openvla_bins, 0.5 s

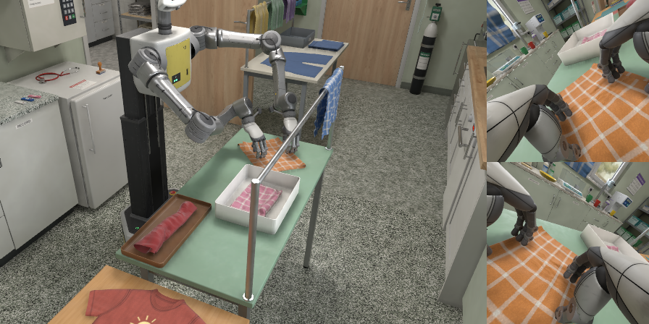R 75 -48 2021, 4 85 52, 48 44 -76, 52, tips 13 16 134, 25 84 135, 6 85 135, -12 85 132. L 213 -71 2072, -10 88 47, -27 -48 83, 51, tips 13 -17 134, 25 -85 135, 7 -85 135, -12 -85 132. Base. Camera 1847, 4 -86 -51

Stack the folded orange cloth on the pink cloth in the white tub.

127 139 135 128 129 128 126 128 129 128 128 128 128 128 128 128 128 128 128 127 139 135 127 126 128 126 128 128 128 128 128 128 128 128 128 128 128 128 128 128 128
